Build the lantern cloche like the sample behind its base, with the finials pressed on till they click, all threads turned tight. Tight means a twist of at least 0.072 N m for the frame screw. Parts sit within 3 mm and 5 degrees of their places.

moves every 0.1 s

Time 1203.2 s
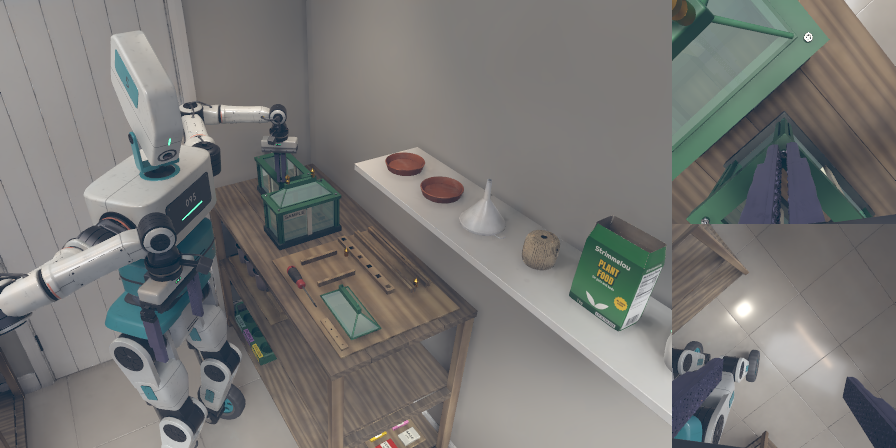C533 R418705452500600500469500405128e351660425 L447748696499600499401499517007e373678686

L500500500499557500500
L500500500499556500500e502505501
L500500500499552499511
L500500500500533499500
L500500500500514500500
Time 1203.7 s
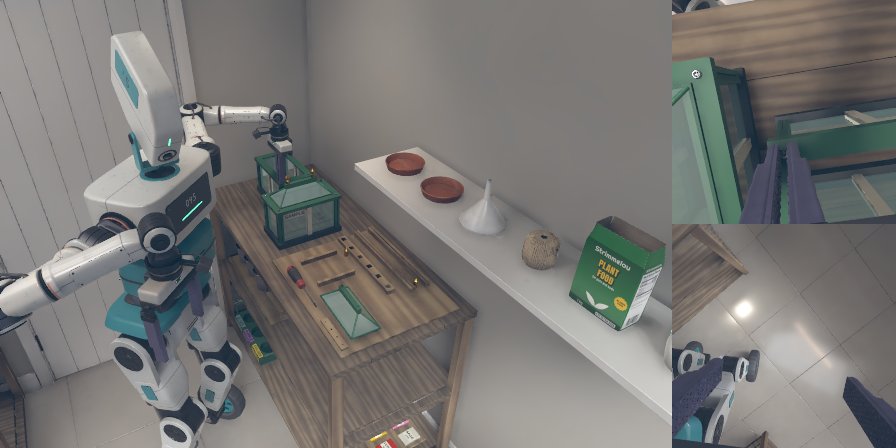C533 R418705452500600500469500405128e351660425 L447748696499600498454501589007e373679686

hold
hold
hold
hold
hold
L500500500501477500500e501501500
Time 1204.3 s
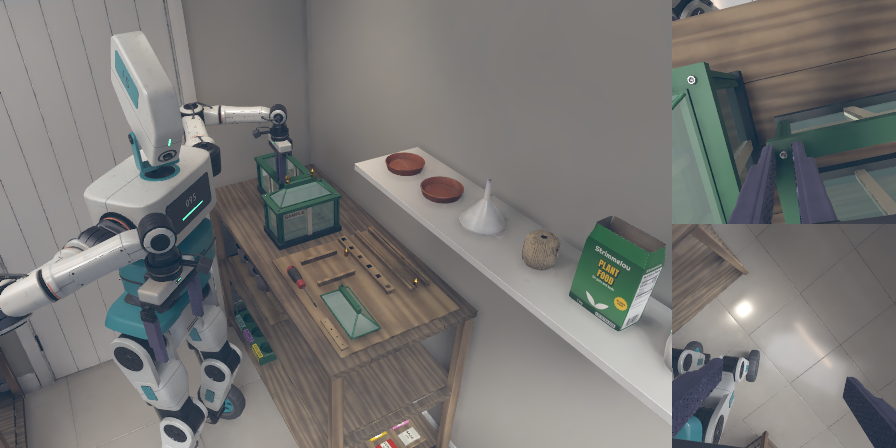C533 R418705452500600500469500405128e351660425 L447748696499600498453501588018e373679686

L500500500501453501500
L500500500501445501500e500498500
L500500500501444500500
L500500500501444500500e498498499
L500500500500444501500
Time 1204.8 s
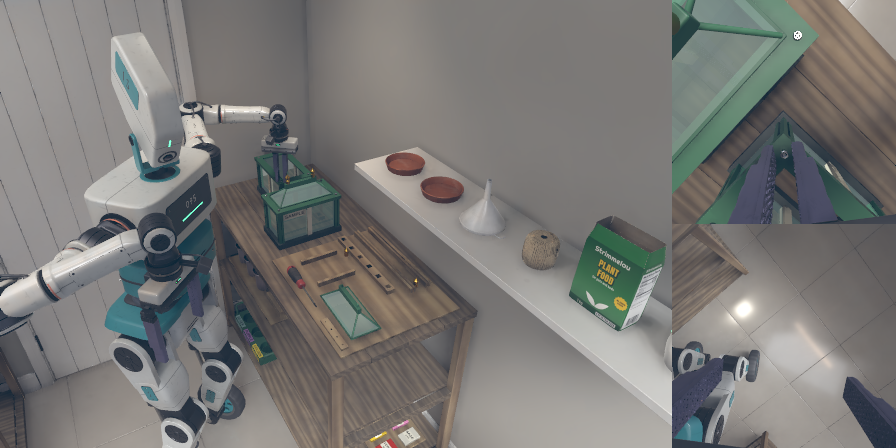C533 R418705452500600500469500405128e351660425 L447748696499600499400499505018e373678686

L500499500500444501500e499499500
L500499500501445500500
L499501500501445500500e498497499
L499501500501444501500
L500499500501444501500e500498500
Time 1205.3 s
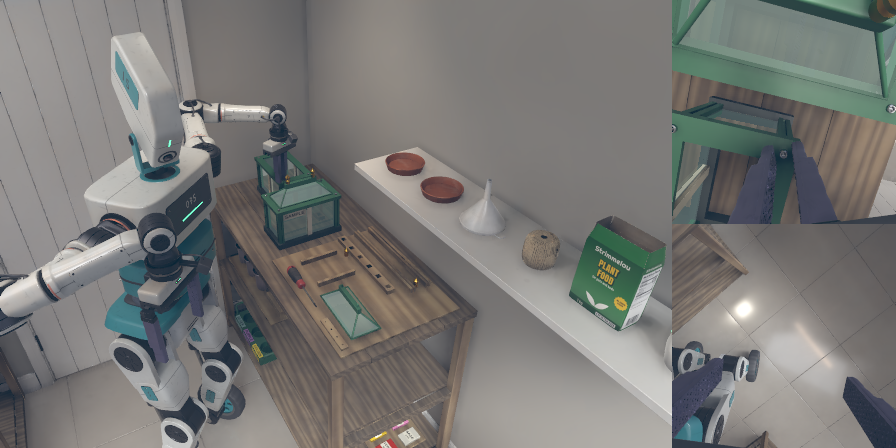C533 R418705452500600500469500405128e351660425 L446748696498600499447498415018e373676685

L500499500501444501500
L500500500501444500500e501498500
L500500500501444500500
L500500499501445500500
L500500499501445501500e501498500
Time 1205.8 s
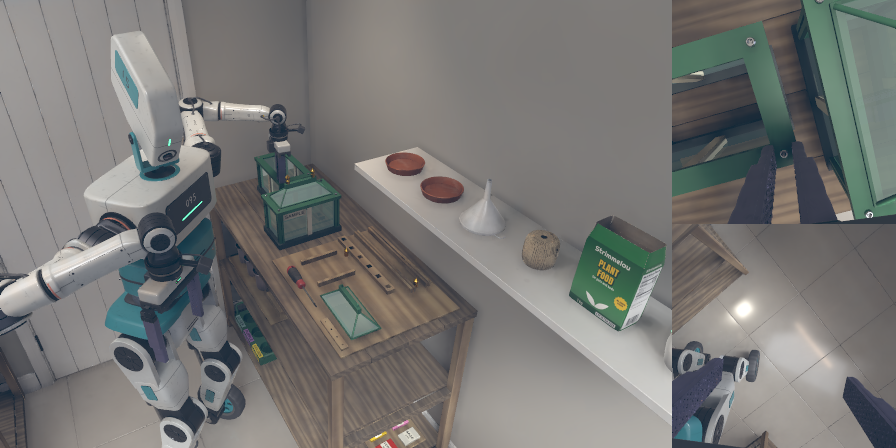C533 R418705452500600500469500405128e351660425 L446748696499600499547500412018e373673685

L500500500501444501500
L501500501501444500500
L500500500501444500500e499495499
L499500500500445501500
L500500500500446501500e501497500
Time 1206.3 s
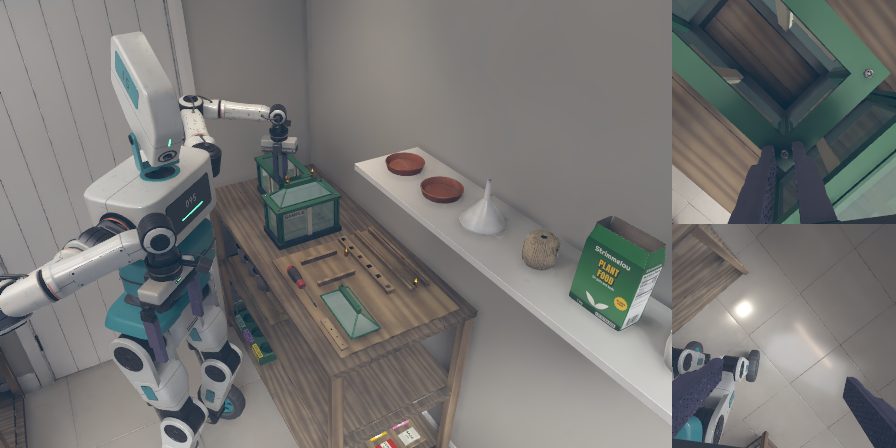C533 R418705452500600500469500405128e351660425 L446748696498600498600502497018e374671685

L501500500501450501482
L500500500501468501500
L500500500500487500500
hold
L500500500
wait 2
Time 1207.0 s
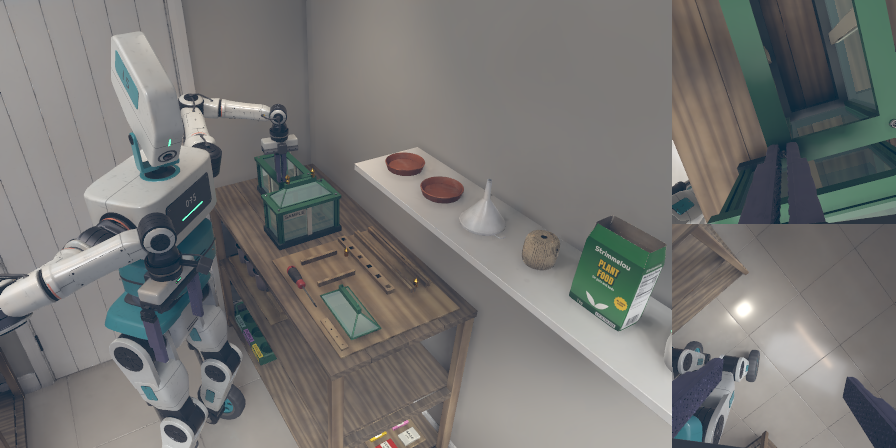C533 R418705452500600500469500405128e351660425 L446748696498600498593502536008e374670685

hold
hold
L500500500500523500500e500506501
L500500500500546499500
L500500500499555499500
L500500500499556499500e498504500
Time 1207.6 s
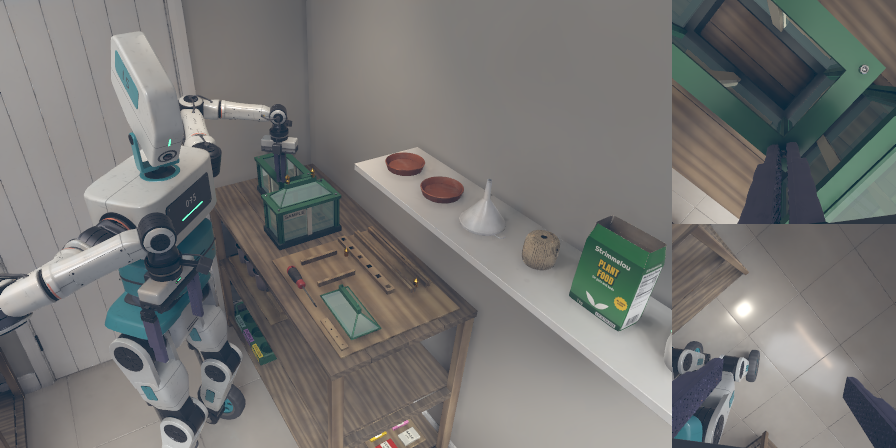C533 R418705452500600500469500405128e351660425 L446748696498600499596501472008e374671685

L500500500499556499500
L500500500499555499500e500508501
L500500500499555499500
L500500500499556499500
L500500500499556499500e500503500
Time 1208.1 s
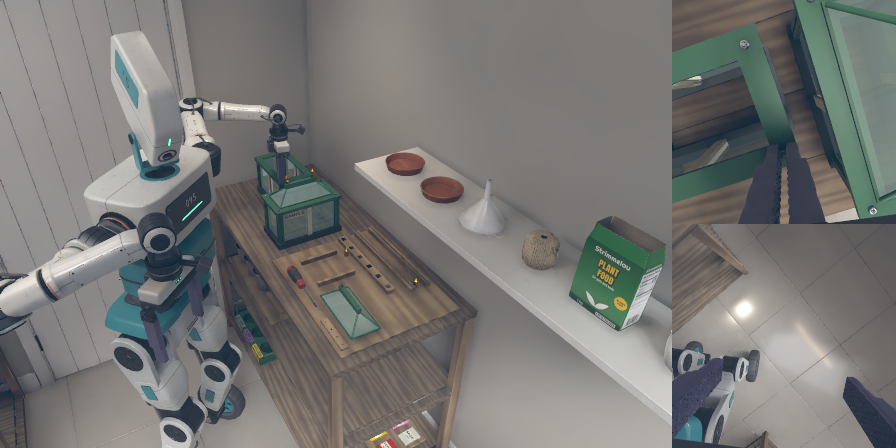C533 R418705452500600500469500405128e351660425 L446748696499600499523499403008e373674685

L500500501499556500500e501507501
L500500501499555500500
L500500501499555499500e499503500
L500500501499556499500
L500500501499556499500e499503500
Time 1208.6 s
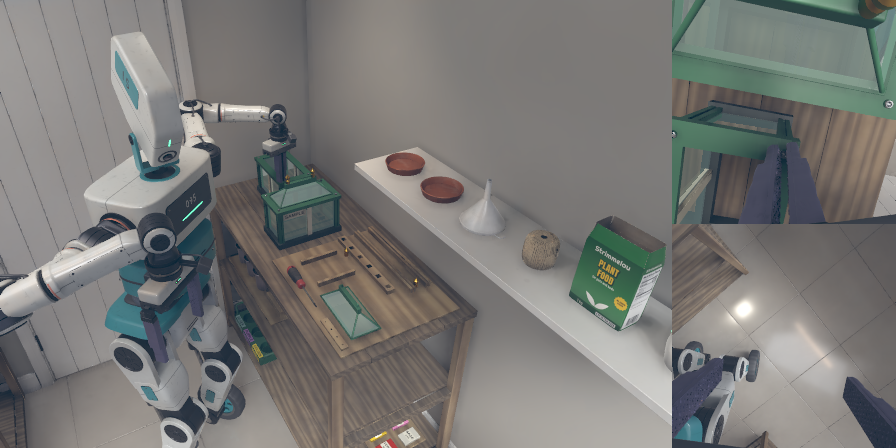C533 R418705452500600500469500405128e351660425 L446748696499600498427498432008e373676685

L501500501499556499500e502506501
L501500501500556499500
L501500501500556499500e500502500
L501500501500556499500
L501500501500556500500e501505501
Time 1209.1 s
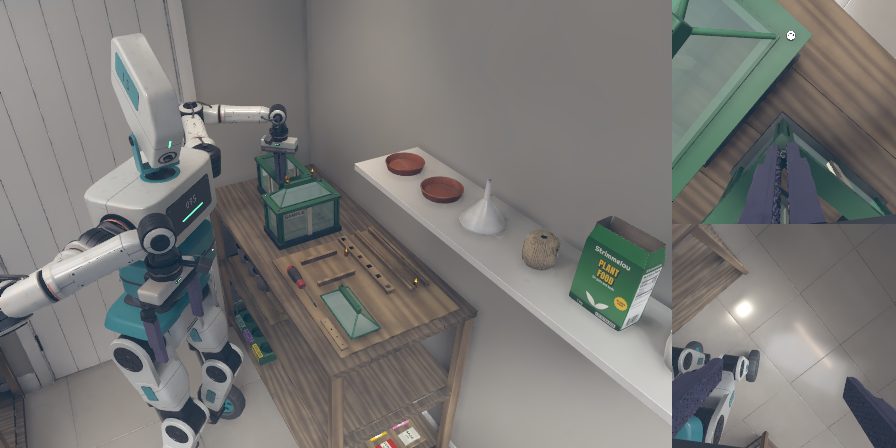C533 R418705452500600500469500405128e351660425 L446748696499600499405499530007e373678685

L501500500499556500500
L500500499499556499500
L500500499499552499500e500502500
L500500499500533500500
L500500500500512500500
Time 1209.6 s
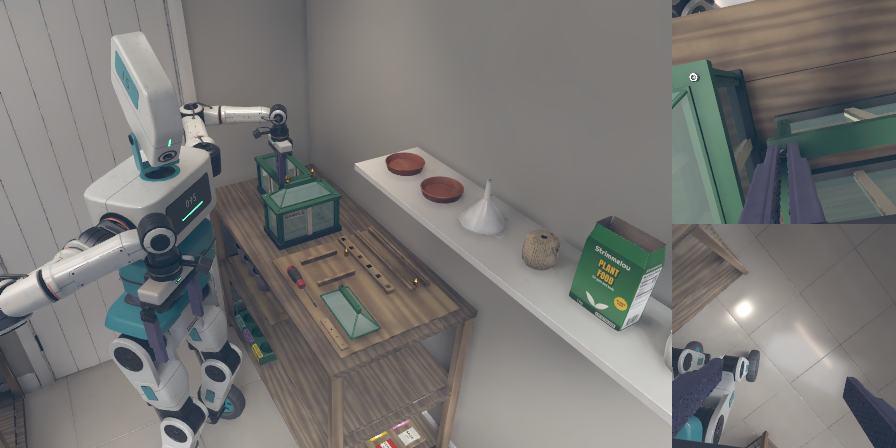C533 R418705452500600500469500405128e351660425 L447748696498600499456500590008e373679686

hold
hold
L500499500500500500517
hold
hold
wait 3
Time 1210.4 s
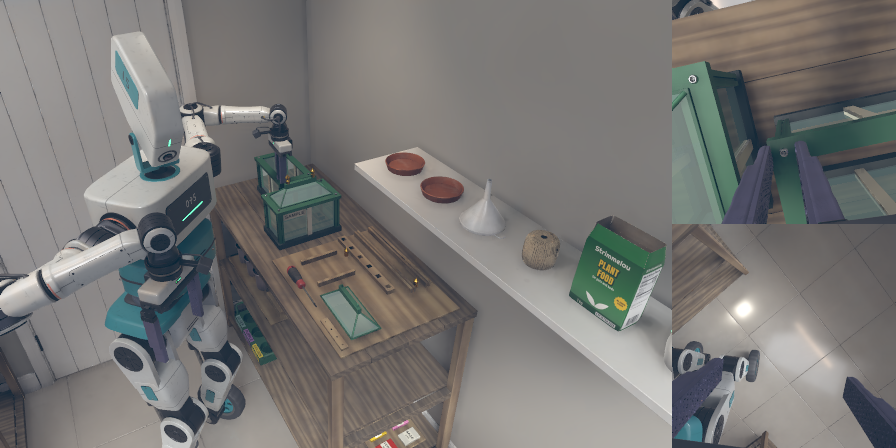C533 R418705452500600500469500405128e351660425 L447747696499600499457501590025e373679686

hold
hold
L500495500
L500488500
L500475499500499500500
L502461496500498500500e504496501
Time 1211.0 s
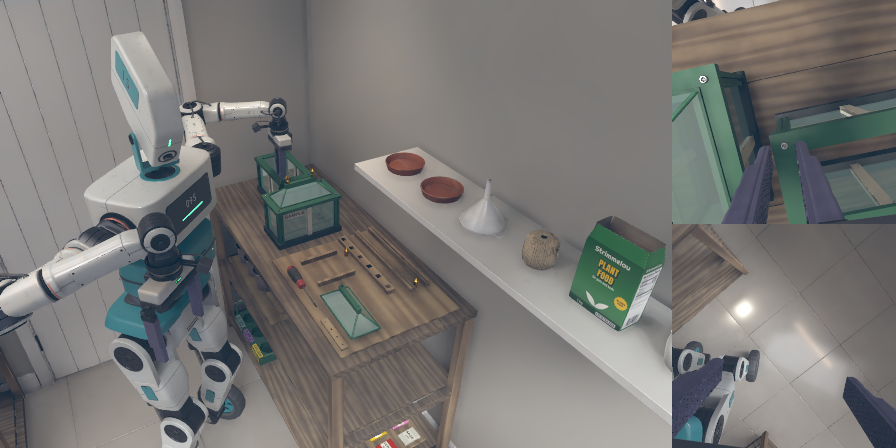C533 R418705452500600500469500405128e351660425 L447739695499600499456500590025e373677686

L505451489500496500500e509491502
L509449479500493500515e512477501
L513458466500489501500e514466499
L517471454500485500500e517466498
L520486447500483500500e521474499
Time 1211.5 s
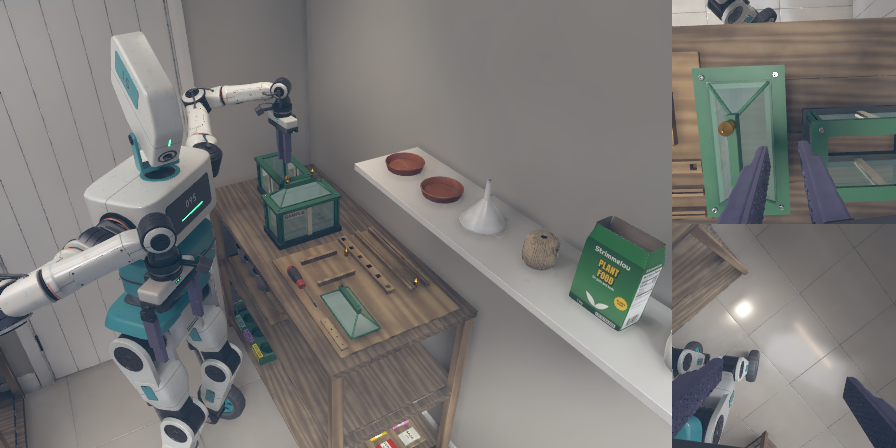C533 R418705452500600500469500405128e351660425 L454717678499600500439500579040e380665686

L520497446499482500500e527484501
L521504445499482500500e533495504
L521507444499482500500e540501505
L520508444499482500500e545507505
L520508445499482499500e551515503
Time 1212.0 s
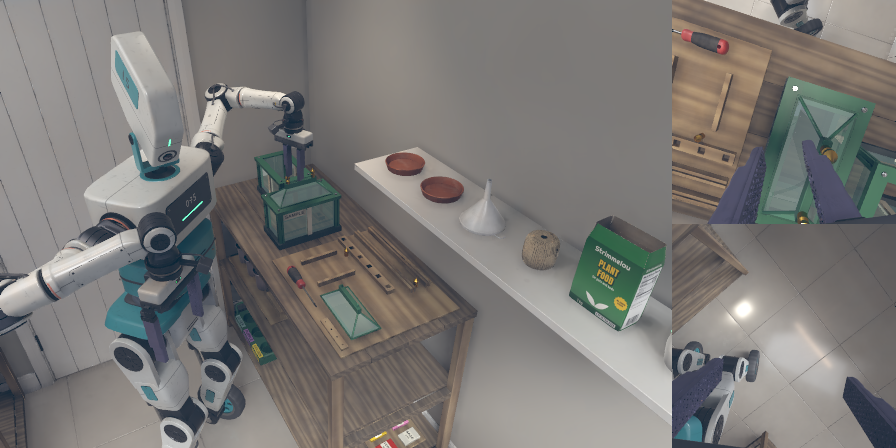C533 R418705452500600500469500405128e351660425 L465720649499600500416499554040e399662688

L520509447499483499500e559529500
L519509449499484499500e567546494
L519510451499484500500
L519511452499484500500e568556473
L520513451500484500500e559542467
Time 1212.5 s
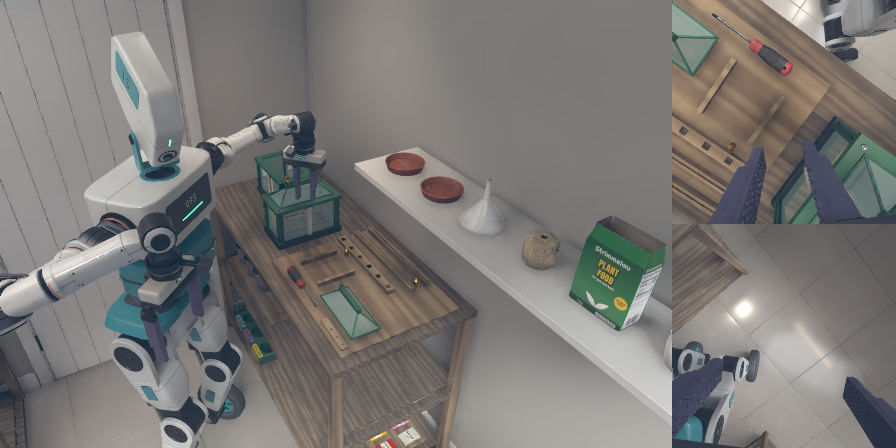C533 R418705452500600500469500405128e351660425 L476725622499600499404499527040e436687682

L522515450500484499500e551525462
L522518448500484499500e543511463
L523522449500484500500e536500466
L524524450500485500500e531492468
L524526451499485499500e526490470
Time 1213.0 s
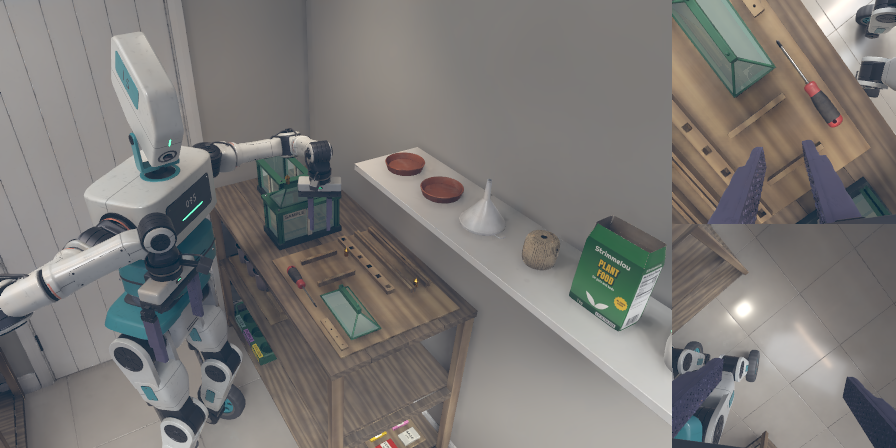C533 R418705452500600500469500405128e351660425 L489736594499600501400499497040e459692662

L525527453499485499500e524498466
L525528453499485499500e522507462
L525529453499486499500
L525530453499486499500
L524530454499486500500
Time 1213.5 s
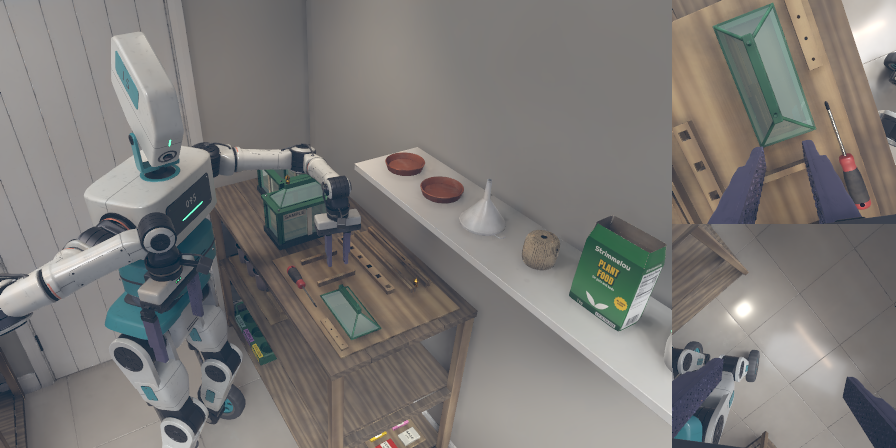C533 R418705452500600500469500405128e351660425 L502751569500600501405500470040e472695639

L524529455499486500500
L521524462499488499500
L515518473499491499500
L509511484499495499500
L504505494499498499500
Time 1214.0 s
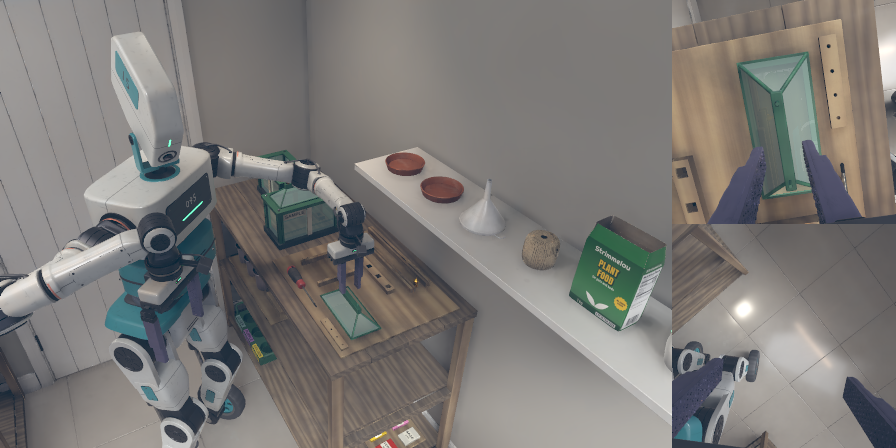C533 R418705452500600500469500405128e351660425 L511761553500600501411500455040e476699619

L501502499
hold
hold
L500505500
L500511500
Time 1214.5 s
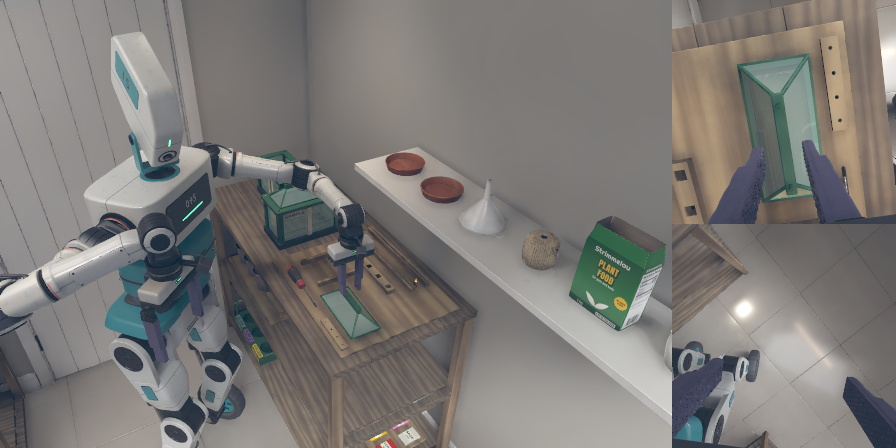C533 R418705452500600500469500405128e351660425 L511762553500600500411500455040e475700619

L500517500
L500520500499500500500
L500517500
L500512500500500500460
L500506500
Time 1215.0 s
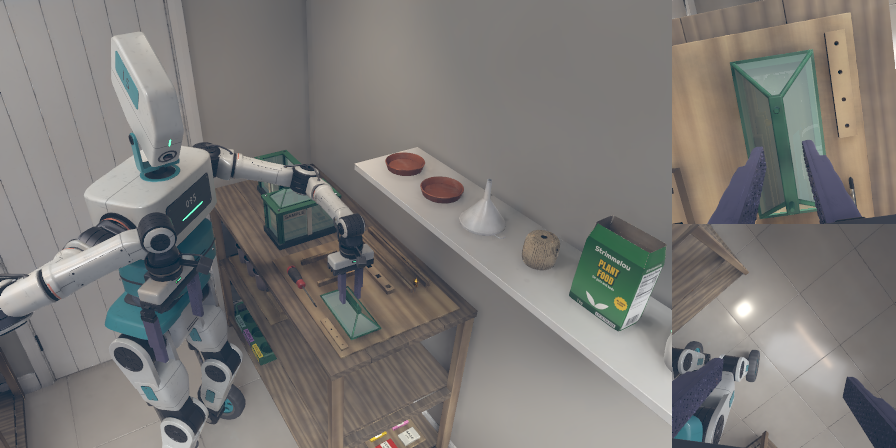C533 R418705452500600500469500405128e351660425 L511771553500600500411500455040e474703619

L500503500
L500501500
hold
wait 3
L500496500
L499490501
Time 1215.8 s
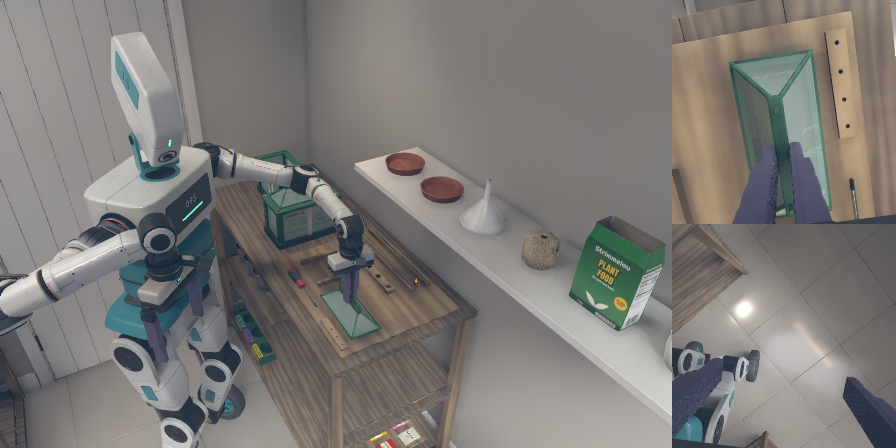C533 R418705452500600500469500405128e351660425 L511771553500600500411500455014e474704619

L496479507499500499500
L492472516499500498500
L486466530499499498500
L480464541499499498500
L478464545499500497500
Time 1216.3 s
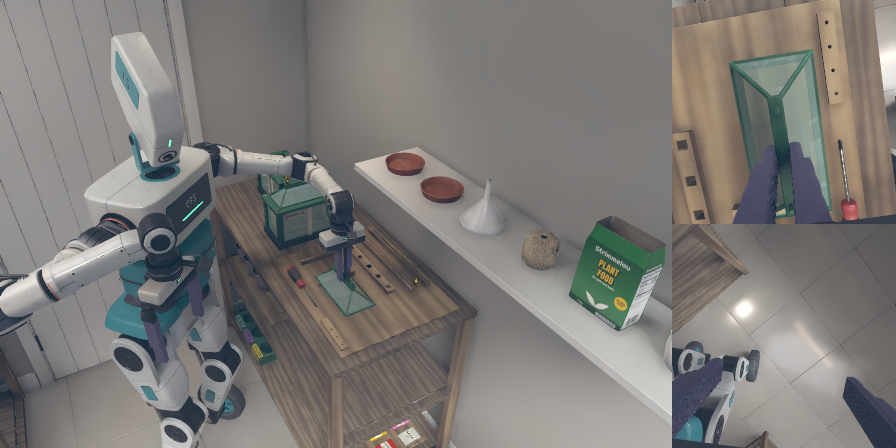C533 R418705452500600500469500405128e351660425 L505756565504600498411502454014e472698636

L477464546499500497500
L477464546499499497500
L477464546499499498500
L477464546500500498500
L477464546500500497500
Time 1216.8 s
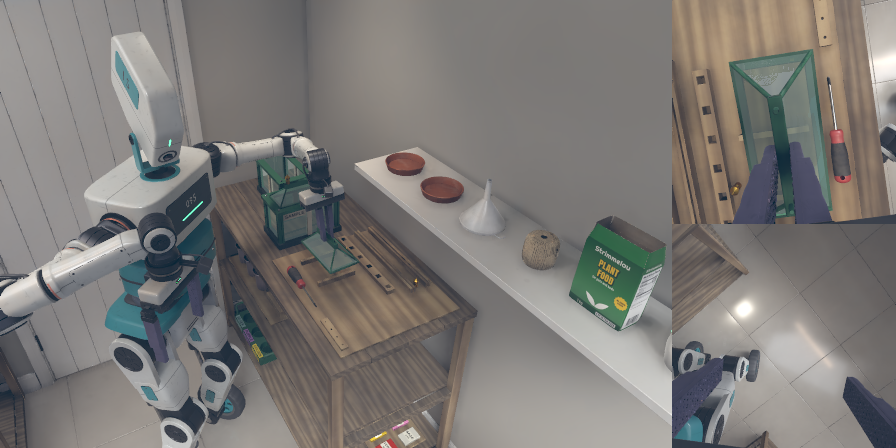C533 R418705452500600500469500405128e351660425 L492736590511599495412507453014e460690661

L477464546499500497500
L478464546499500497500
L478464546499499497500
L477463546499499497500
L477463546499500497500
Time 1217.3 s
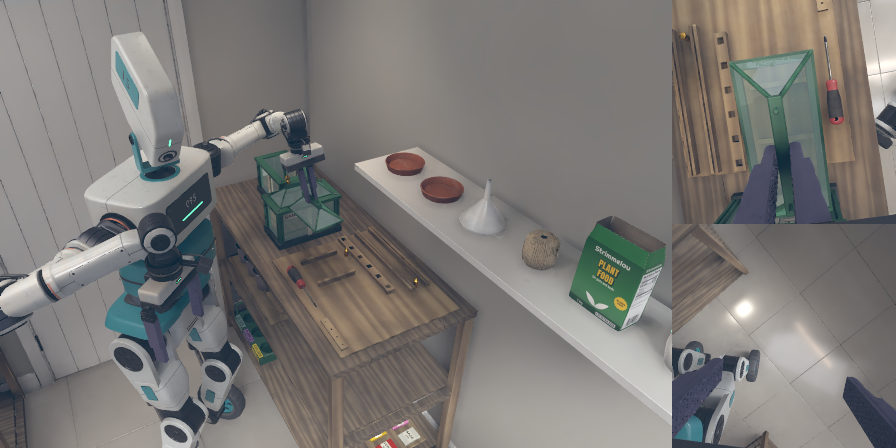C533 R418705452500600500469500405128e351660425 L479717615518598493413512452014e437682681

L478464546499500497500
L478466547499499497500
L478468549498498497500
L479474552498497498500e442498511
L479481555498495498500e431489505
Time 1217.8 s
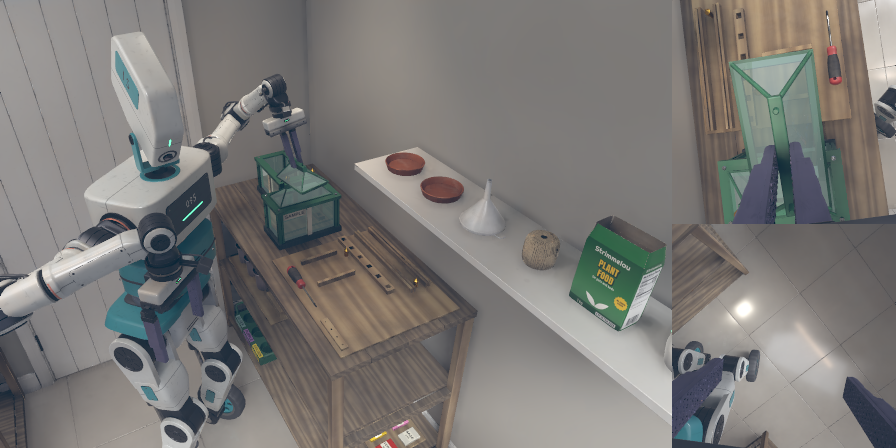C533 R418705452500600500469500405128e351660425 L467700642523597491415516450014e407679690

L481488557497493498500e424481497
L482494558497492498500e426476488
L484503559497491499500e438481484
L486509559496489499500e458493486
L488514558496488500500
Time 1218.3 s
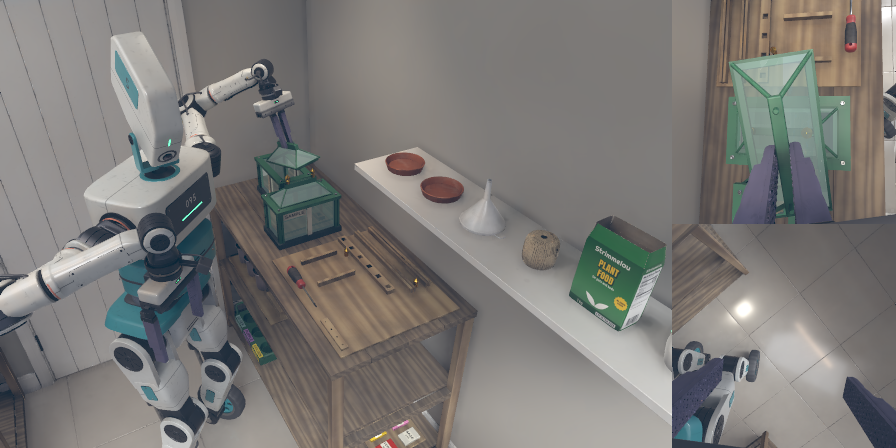C533 R418705452500600500469500405128e351660425 L457699673528595487424513436014e372671684

L489518558496488501500
L489520558497489501500
L489521557497491501500
L489524555499494503500
L490528554501499505500
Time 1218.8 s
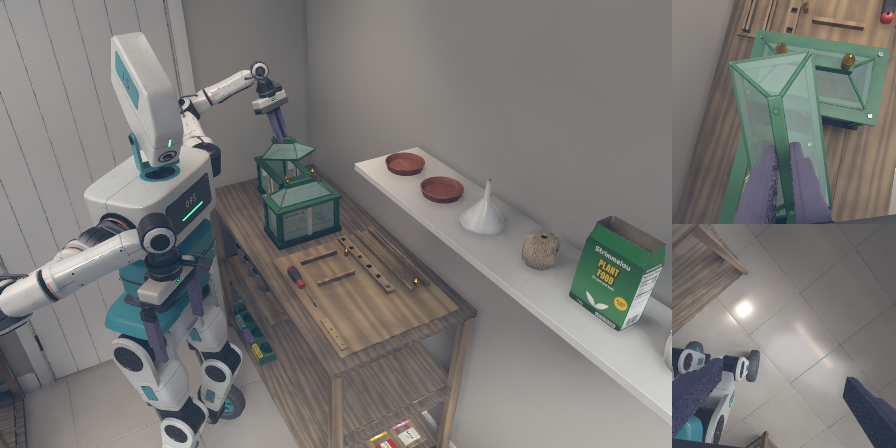C533 R418705452500600500469500405128e351660425 L450711705528595486437507423014e369674683

L491532550505506508500
L492534543508513511500
L494531532510518513500
L497527523510520512500e522499506
L499520514508517509500e515501504
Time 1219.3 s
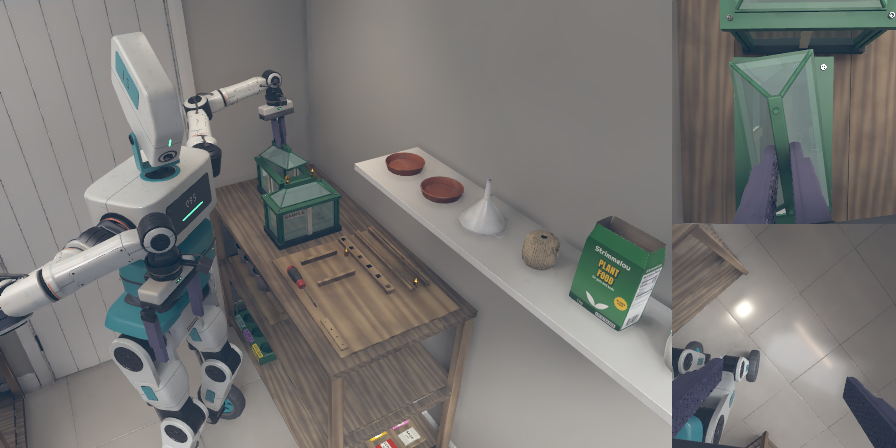C533 R418705452500600500469500405128e351660425 L445728726506600495419502441014e380673687

L500512507506512506500e508500502
L500505503503506503500e504500501
hold
L501499499500500500500
hold
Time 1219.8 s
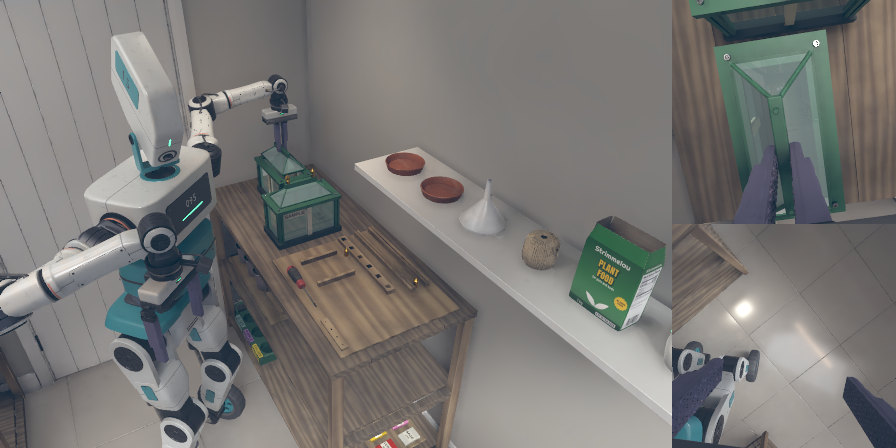C533 R418705452500600500469500405128e351660425 L445731728500600499413500451014e382673688

L500499500
L500500500
L500501499
L500502499
L500503500
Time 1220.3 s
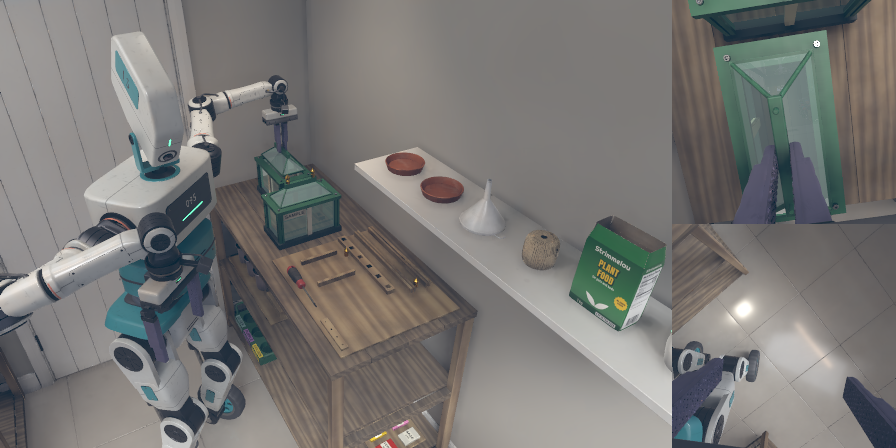C533 R418705452500600500469500405128e351660425 L445732728500600500413500451014e382673688

L500504500
L500504499
L500504499
L500503499
L500503500
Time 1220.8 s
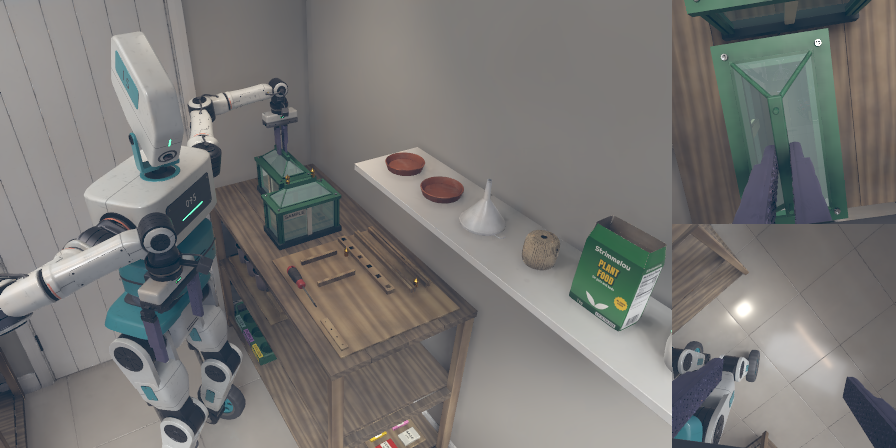C533 R418705452500600500469500405128e351660425 L445734728500600500413500451014e382674688

L500503500
L500503500
hold
L500501500
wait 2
L500501500500500501516
L500500500
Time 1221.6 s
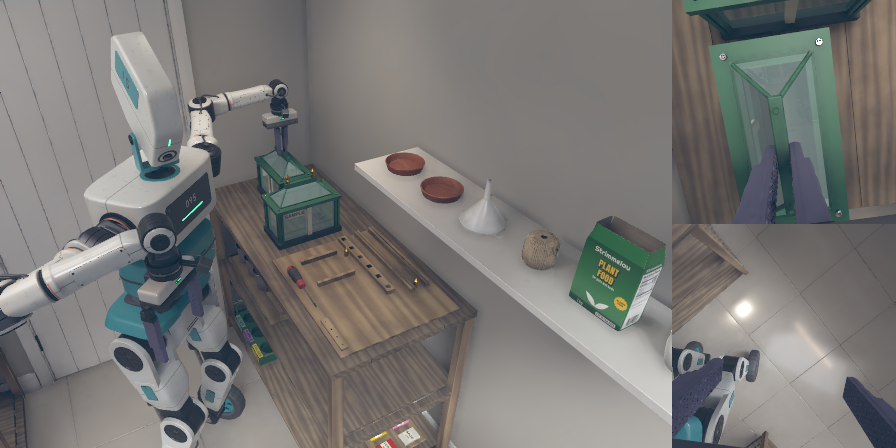C533 R418705452500600500469500405128e351660425 L445735728500600500413500451014e382674688

hold
hold
hold
hold
hold
L500496500
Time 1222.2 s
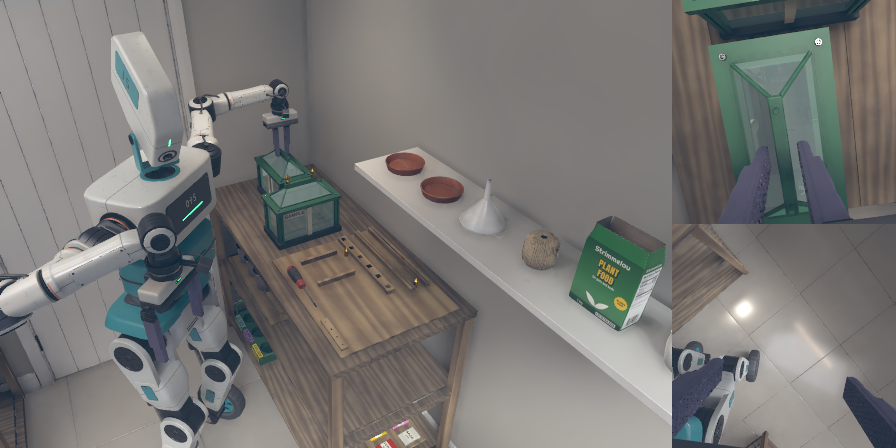C533 R418705452500600500469500405128e351660425 L445735728499600500413499451030e382674688

L500490500
L500483500
L502479497500498500505
L513479485499492499500
L524481471498486499500
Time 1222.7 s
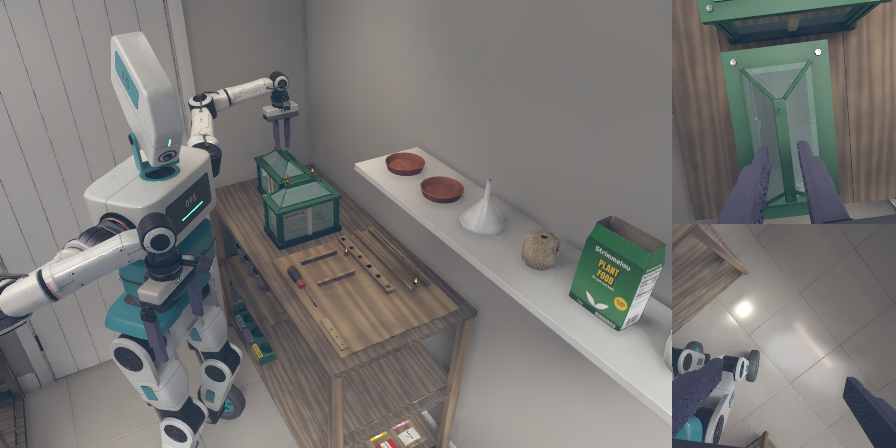C533 R418705452500600500469500405128e351660425 L447727725500600499416500446030e384671688

L531484462498482499500e512489500
L534487459498480499500
L535488457497479499500
L536488457497479498500
L535491457497479498500
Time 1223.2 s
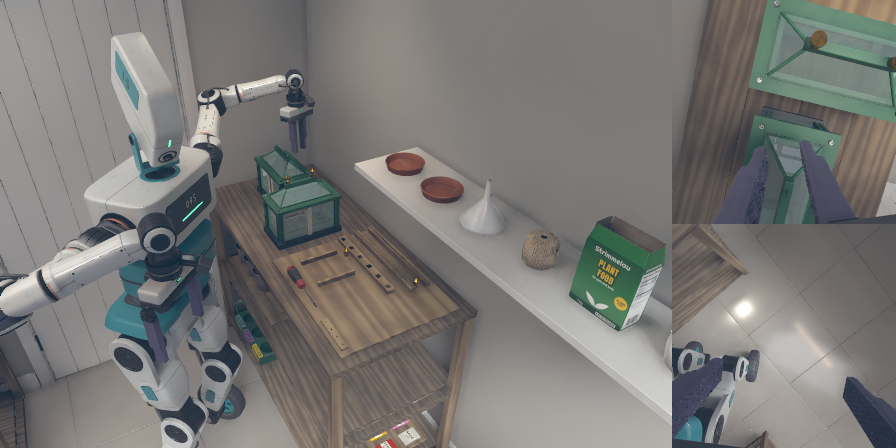C533 R418705452500600500469500405128e351660425 L466719703503600496441498419035e393667688

L534494456497478499500
L534499455498478499500e528508502
L533506455498479499500
L530514456498479500500
L527521456499480501500
